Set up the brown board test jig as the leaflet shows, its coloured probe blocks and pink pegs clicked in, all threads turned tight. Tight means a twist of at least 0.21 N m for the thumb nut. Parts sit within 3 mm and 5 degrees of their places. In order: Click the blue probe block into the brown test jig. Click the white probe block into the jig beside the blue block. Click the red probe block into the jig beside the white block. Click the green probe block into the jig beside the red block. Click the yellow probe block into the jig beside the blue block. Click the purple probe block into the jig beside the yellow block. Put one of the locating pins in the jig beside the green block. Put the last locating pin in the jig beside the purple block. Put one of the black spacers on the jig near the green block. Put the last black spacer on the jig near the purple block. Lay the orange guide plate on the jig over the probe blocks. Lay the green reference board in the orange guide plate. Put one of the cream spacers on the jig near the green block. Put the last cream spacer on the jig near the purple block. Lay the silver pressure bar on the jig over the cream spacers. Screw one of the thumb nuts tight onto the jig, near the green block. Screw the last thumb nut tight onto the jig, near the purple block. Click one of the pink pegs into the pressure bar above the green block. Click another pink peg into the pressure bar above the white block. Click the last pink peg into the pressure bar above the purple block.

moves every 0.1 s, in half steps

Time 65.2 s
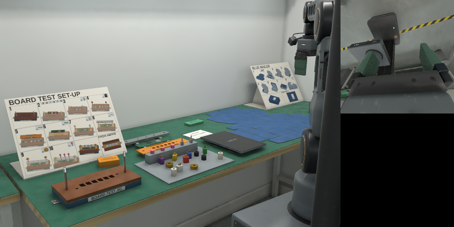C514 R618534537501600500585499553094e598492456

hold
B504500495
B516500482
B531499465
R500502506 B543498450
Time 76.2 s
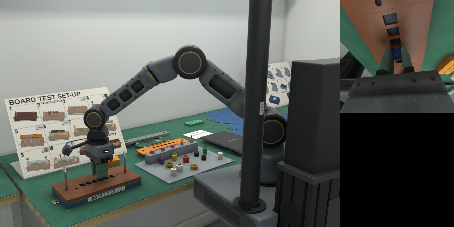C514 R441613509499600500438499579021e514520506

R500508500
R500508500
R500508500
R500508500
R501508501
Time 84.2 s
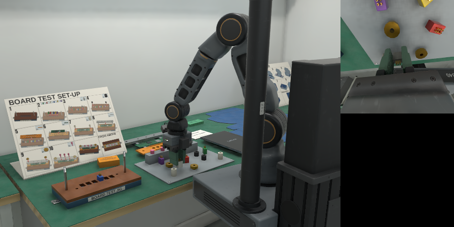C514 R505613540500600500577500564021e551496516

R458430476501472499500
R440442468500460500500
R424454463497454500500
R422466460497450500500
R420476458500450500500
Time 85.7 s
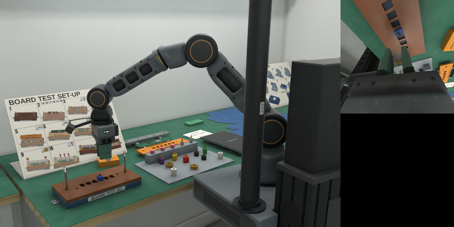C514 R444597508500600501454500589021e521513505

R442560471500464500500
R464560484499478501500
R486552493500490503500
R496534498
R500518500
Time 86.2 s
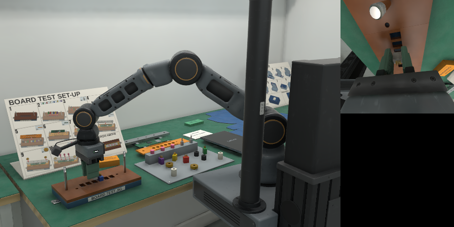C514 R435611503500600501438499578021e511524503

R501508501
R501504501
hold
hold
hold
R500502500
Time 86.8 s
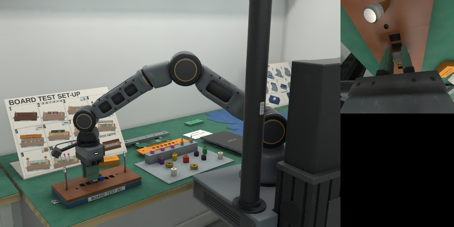C514 R435612503500600501438499578021e511525503

R501504501
R501506501499500499500
R501508501
R500508500
R500508500
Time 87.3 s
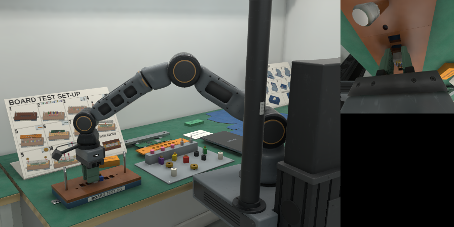C514 R435614504500600500438500578021e510525504

R500508500
R500508500
R500508500
R500508500
R500512500
R500516500
R500518500
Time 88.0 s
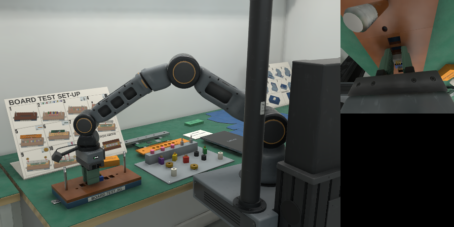C514 R435615504500600501438500578021e509526503

R500522500
R500524500
R500500500
hold
hold
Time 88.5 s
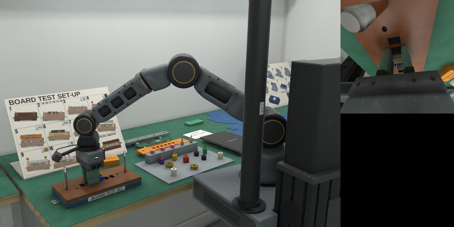C514 R435616504500600500438500578021e510526504

hold
hold
hold
R500498500
R500496500
hold
hold
hold
R500500500
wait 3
R500498500500500500510
R500496500500500500508
hold
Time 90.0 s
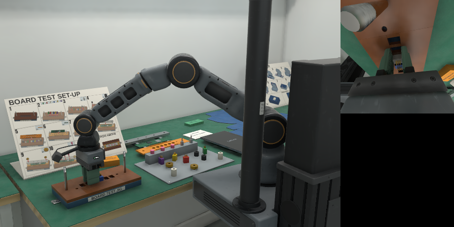C514 R435616504500600500438500578023e509526504

hold
hold
R500500500
hold
hold
R500482500
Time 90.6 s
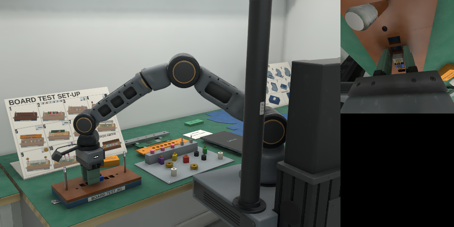C514 R435615504500600500438500578029e510526504

R501458501
R511434506500496500500
R523422514500492500500
R542428527500482500500
R560446541500474500500
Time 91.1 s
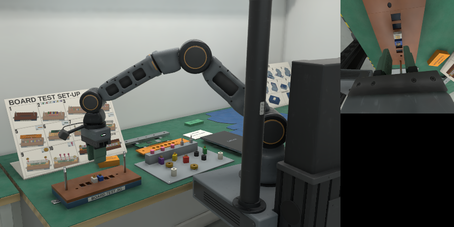C514 R442597508500600500430500572029e518516505

R573466550501470499500
R578480552501466499507
R580492555499464499500
R580498555499466499500
R582502553500466500500
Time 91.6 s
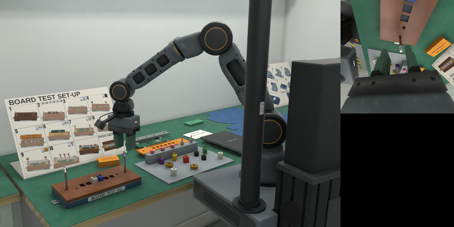C514 R463593523500600500411500546036e534503510

R580504552501466499500
R580508555501466499500
R579510553500466500500
R580512555500466500500
R580514555501466499500
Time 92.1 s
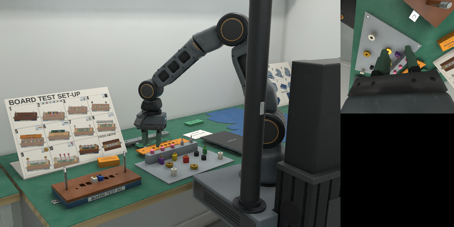C514 R485596537499600500401499515036e548497513

R579516553501468499500
R579518553501468499500
R578522552500466500500
R578528552500466500500
R572534548501470499500
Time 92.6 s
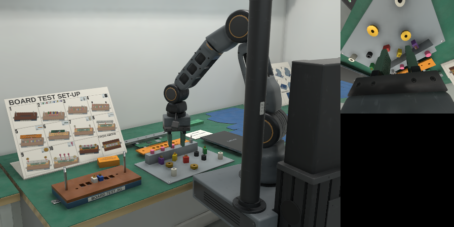C514 R507602551499600500401499484036e557495515

R562540544501474499500
R543542531501480499500
R523540517501490499500
R509528508
R504514502
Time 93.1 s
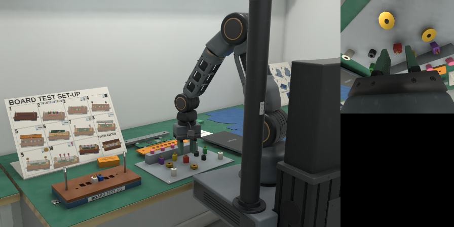C514 R515612557500600501404500472036e555496521

R500504500500500500500
R500502500
hold
R500500500
R500502500
R499514499500502500500
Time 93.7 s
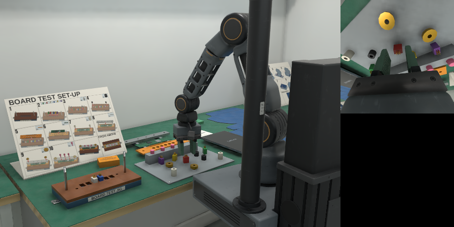C514 R515612557500600501404500472036e554497522

R499524499500506500500
R499528499
R500524500
R500516500
R500510500
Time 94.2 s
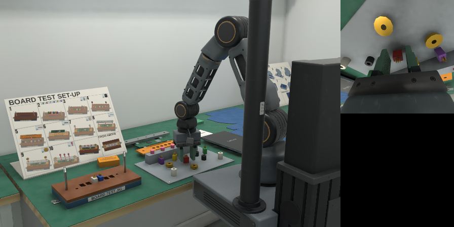C514 R515619557500600500403500474036e550499525

hold
hold
R500500500500500500474
hold
hold
hold
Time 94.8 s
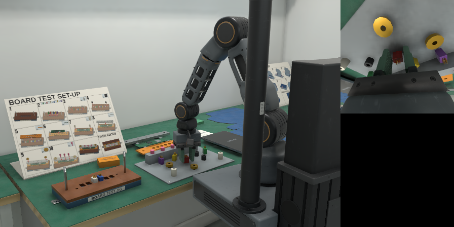C514 R515619557500600501403500474024e550499526

hold
hold
hold
hold
R500490500
R497474500
